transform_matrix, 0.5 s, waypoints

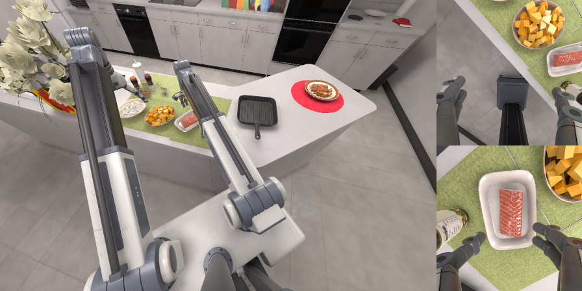R 663 -196 1035, 4 1 -100, 97 24 4, 71, tips 0 -44 145, 12 43 146, -12 43 146. L 642 79 1197, 0 0 -100, 0 -100 0, 126, tips 0 75 145, 12 -74 147, -12 -74 147. Camera 23 -33 1640, 47 -26 -84, -48 -88 0
right matrix: -0.244 0.969 0.042 0.663 0.970 0.244 0.008 -0.196 -0.002 0.043 -0.999 1.035; gripper: 0.071; thumb: 0.000 -0.044 0.145; index: 0.012 0.043 0.146; middle: -0.012 0.043 0.146
left matrix: 1.000 -0.001 0.000 0.642 -0.001 -1.000 0.001 0.079 0.000 -0.001 -1.000 1.197; gripper: 0.126; thumb: 0.000 0.075 0.145; index: 0.012 -0.074 0.147; middle: -0.012 -0.074 0.147

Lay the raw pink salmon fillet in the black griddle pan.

right matrix: -0.184 0.981 0.054 0.664 0.983 0.184 0.009 -0.190 -0.001 0.054 -0.999 1.020; index: 0.012 0.044 0.146; middle: -0.012 0.044 0.146
left matrix: 1.000 -0.001 0.001 0.641 -0.001 -1.000 0.001 0.079 0.001 -0.001 -1.000 1.197
